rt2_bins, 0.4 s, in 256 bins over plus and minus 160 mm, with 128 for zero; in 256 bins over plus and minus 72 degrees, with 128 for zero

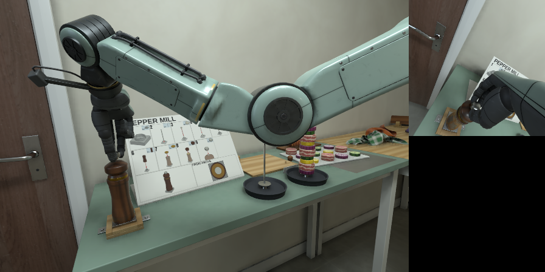R 810 136 203, 1 1 -100, 56 -83 0, 16, tips 20 39 148, 30 73 150, 8 74 150, -13 52 68. Base. Camera 404 489 325, 40 -90 -19, -92 -39 -6

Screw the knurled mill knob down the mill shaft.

0 128 128 128 128 128 100 253 128 128 128 128 128 128 128 128 128 128 128 128 128 128 128
